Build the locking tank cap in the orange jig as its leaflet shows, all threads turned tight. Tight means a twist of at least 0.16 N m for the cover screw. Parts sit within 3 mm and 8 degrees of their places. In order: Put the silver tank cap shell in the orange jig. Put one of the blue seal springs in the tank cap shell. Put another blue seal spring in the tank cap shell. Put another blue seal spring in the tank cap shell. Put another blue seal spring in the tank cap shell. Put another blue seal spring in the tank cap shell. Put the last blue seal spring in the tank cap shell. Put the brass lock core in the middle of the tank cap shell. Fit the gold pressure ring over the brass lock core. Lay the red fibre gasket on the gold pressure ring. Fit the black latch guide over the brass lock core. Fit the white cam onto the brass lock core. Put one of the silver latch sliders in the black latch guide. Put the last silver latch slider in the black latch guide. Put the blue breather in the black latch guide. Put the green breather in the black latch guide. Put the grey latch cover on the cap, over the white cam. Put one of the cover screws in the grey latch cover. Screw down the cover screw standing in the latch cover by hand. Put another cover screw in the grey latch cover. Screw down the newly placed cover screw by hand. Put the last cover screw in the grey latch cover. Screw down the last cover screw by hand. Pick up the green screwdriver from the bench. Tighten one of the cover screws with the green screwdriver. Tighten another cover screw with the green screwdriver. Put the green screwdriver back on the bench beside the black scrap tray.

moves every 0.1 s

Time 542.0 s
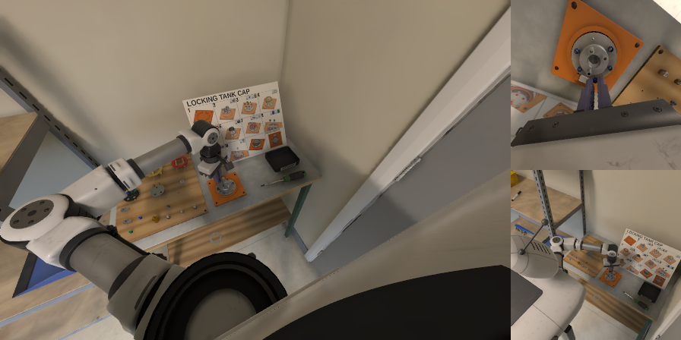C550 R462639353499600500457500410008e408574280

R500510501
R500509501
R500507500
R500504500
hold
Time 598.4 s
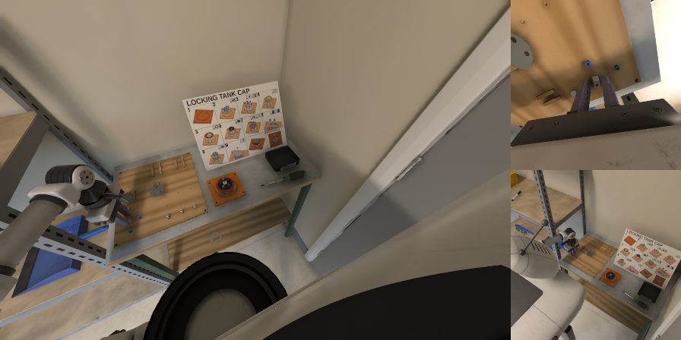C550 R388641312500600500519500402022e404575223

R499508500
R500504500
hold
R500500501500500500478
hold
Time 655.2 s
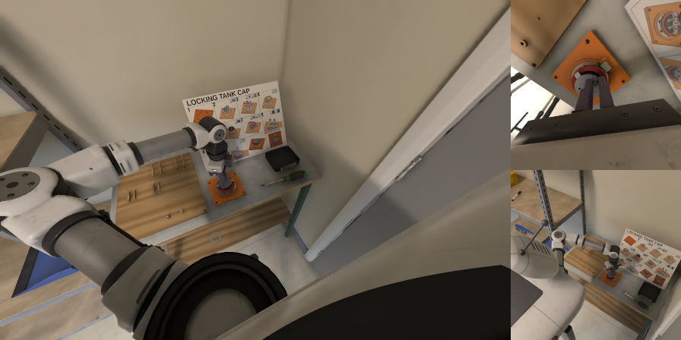C550 R468635352500600500501500600012e411559283

R500500500501447500500
R500500500501451500500
R500500500500469500500
hold
R500500500500498500500
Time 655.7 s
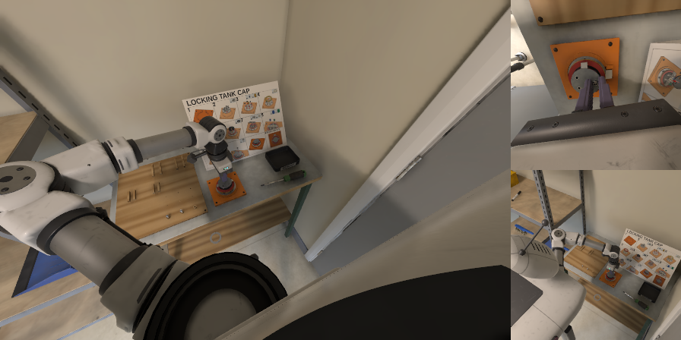C550 R468635352500600500446500584012e412556283

R500500500500500500488
hold
hold
hold
hold
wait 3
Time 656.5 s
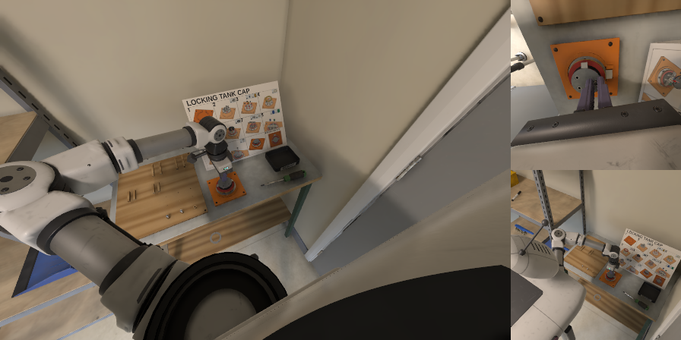C550 R468635352500600500447500585008e412556283

R500500500500522500500
R500500500500543500500
R500500500500552500500
R500500500500553500500e498510500
R500500500500553500500
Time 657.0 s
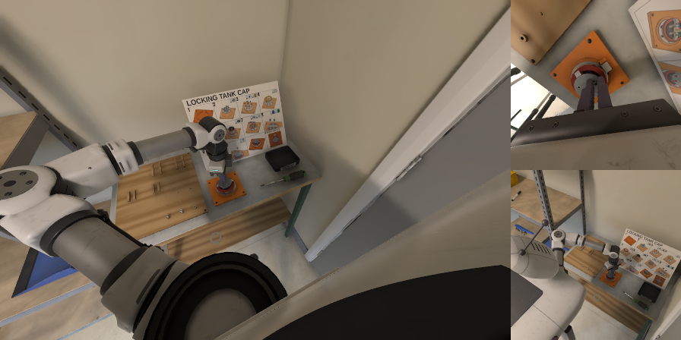C550 R468635352500600500514500599008e411559283

R500500500500553500500
R500500500500553500500
R500500500500553500500
R500500500500553500500
R500500500500553500500
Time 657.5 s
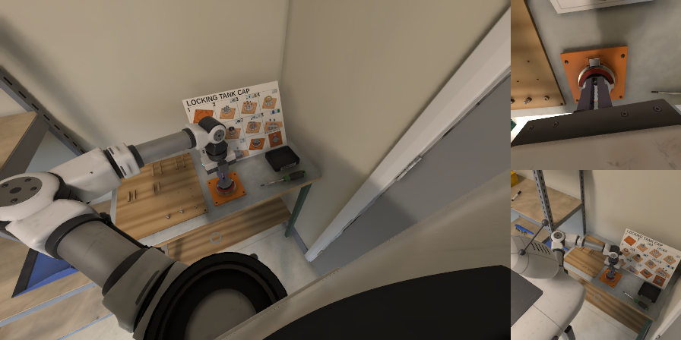C550 R468635352500600500590500544008e411562283

R500500500500553500500
R500500500500554500500
R500500500500554500500
R500500500500553501500
R500500500500553501500e499506500
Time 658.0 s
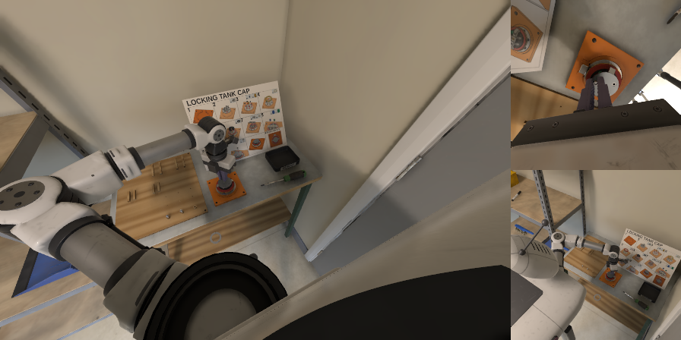C550 R468635352500600500586500449008e410564283

R500500500500553500500
R500500500500553500500
R500500500500553500500
R500500500500553500500
R500500500500553500500
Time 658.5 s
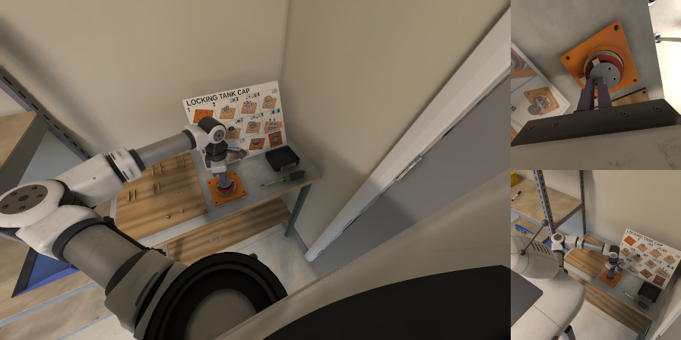C550 R468634352500600501506501400008e410567282

R500500500500553500500
R500500500500553500500
R500500500500553501500
R500500499500553501500
R500500499500553500500e501506502
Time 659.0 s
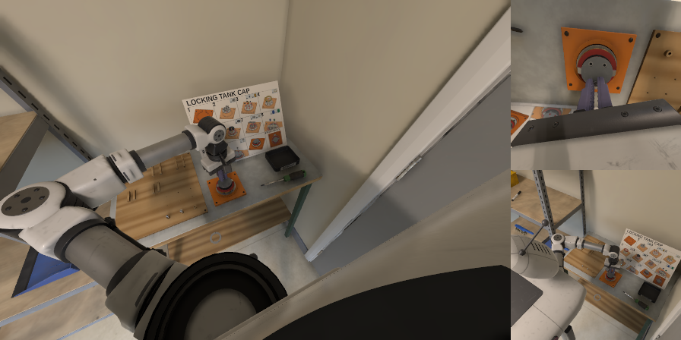C550 R468634352500600501420500440008e410568282

R500500500499553500500
R500500500500554500500
R500500500500554500500
R500500500500553500500
R500499500500549501510
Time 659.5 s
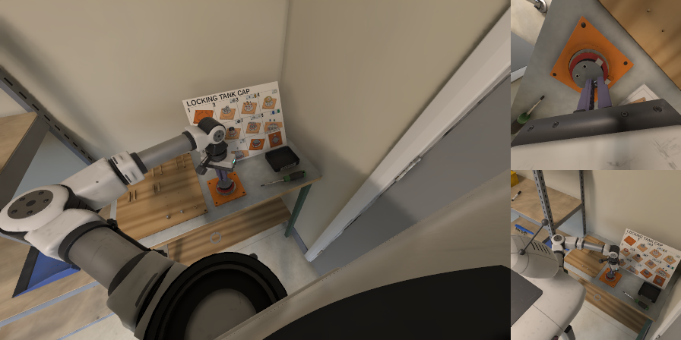C550 R468635352500600500406500534008e409570282

R500499500500531501504
R500499500500512500500
hold
hold
hold
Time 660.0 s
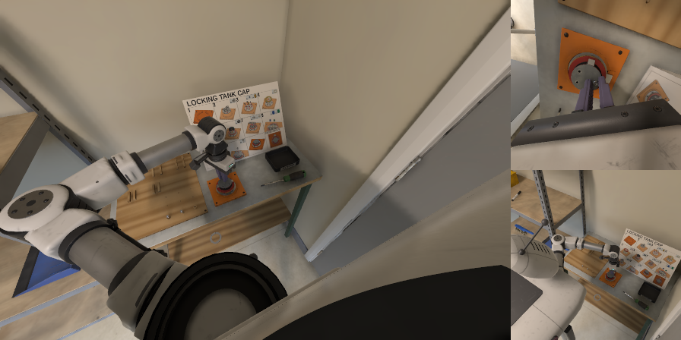C550 R468635352500600500419500558012e409570282

hold
hold
R500501500500478500500
R500500500500456500500e500501500
R500500500500447500500
R500500500500447500500
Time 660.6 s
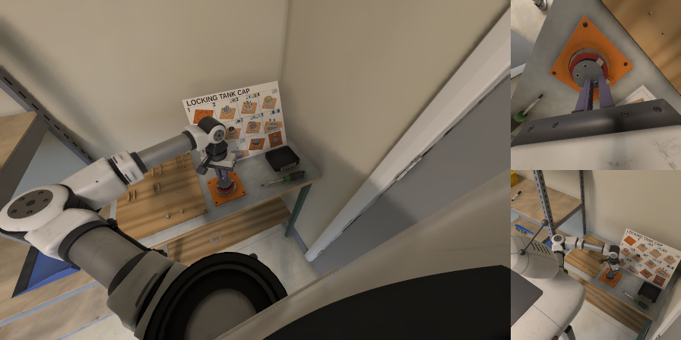C550 R468635352500600500401500511012e409570282

R500500500500447500500
R500500500500447500500
R500500500500447500500
R500500500500447500500
R500500500500446499500e499500498
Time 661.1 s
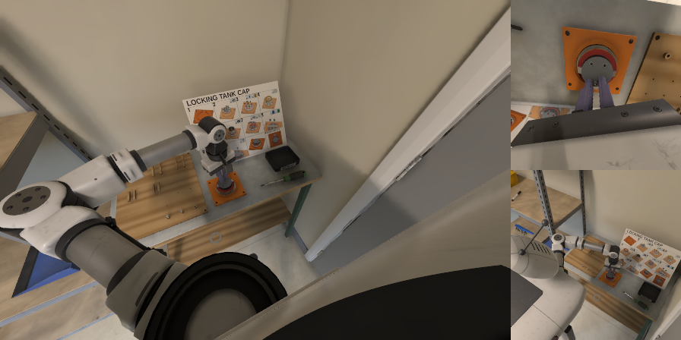C550 R468635352499600500435500424012e410568283

R500500500501446499500
R500500500500447500500
R500500500500447500500
R500500500500447500500
R500500500500447500500e500499500
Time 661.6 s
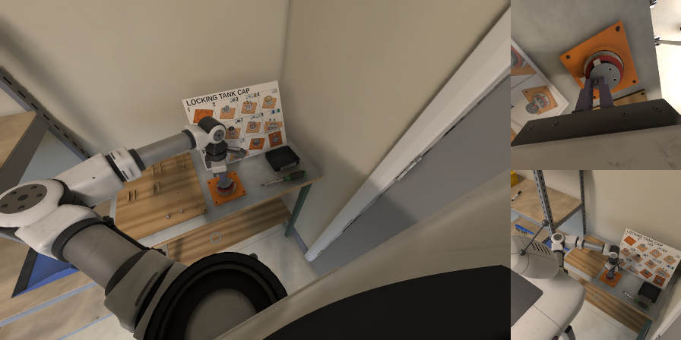C550 R468634352500600500528500404012e410566282

R501500500500447500500
R501500500500447500500
R500499500500446500500
R500500500500446500500
R500500500500447500500
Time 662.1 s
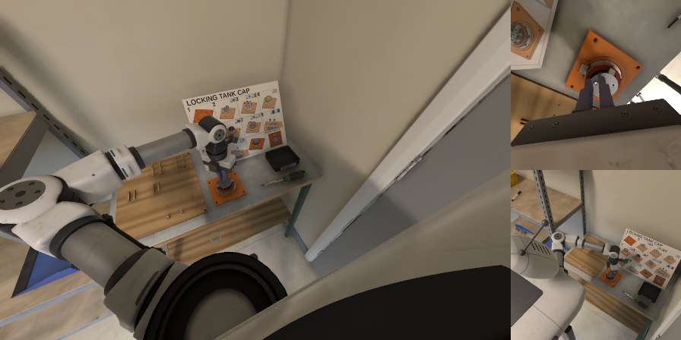C550 R468634352500600500596500471012e410564283

R499500500500447500500
R499500500501447500500e500498499
R500500500501447500500
R501500500500447500500
R500500500500446500500
